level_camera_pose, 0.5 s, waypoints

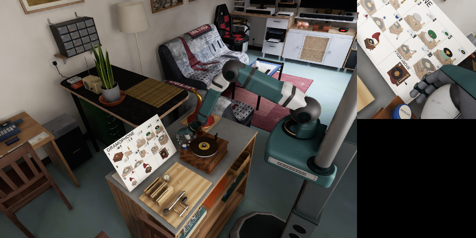R -36 956 1005, 0 100 0, -88 0 47, 39, tips 15 19 124, 24 73 125, 6 74 125. Base. Camera 1107, -4 60 80, 100 7 0
R491739501500600500412500547039t500500500i500500500m500500500 B500500500

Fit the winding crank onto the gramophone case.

R491739501500600500411500547052t501482502i496520502m499478480
